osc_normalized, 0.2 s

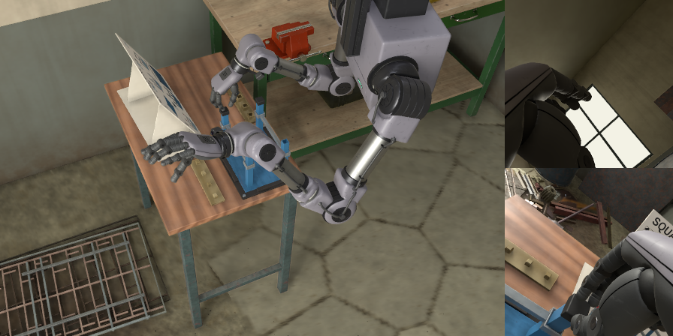R 408 -256 208, 0 0 -100, 97 26 0, 16, tips 15 30 124, 21 59 126, 5 61 125, -11 40 66, -27 37 60. L 626 257 530, 83 35 -43, -44 -4 -90, 96, tips 15 12 123, 26 -105 124, 5 -106 125, -16 -106 122, -40 -102 103. Base. Camera 584 1163 1569, -12 -63 -76, -98 18 1

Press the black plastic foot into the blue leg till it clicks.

[0.000, 0.000, 0.000, 0.000, 0.000, 0.000, 0.82, 0.000, 0.022, 0.000, 0.000, 0.000, 0.000, 0.000, -0.020, 0.000, 0.000, 0.000, 0.000, 0.000, 0.000, 0.000, 0.000, 0.000, 0.000, 0.000, 0.000, 0.000, -1.00, 0.000, 0.000, 0.000, 0.000, 0.000, 0.000, 0.000, 0.000, 0.000, 0.000, 0.000, 0.000, 0.000, 0.000, 0.000, 0.000, 0.000, 0.000]
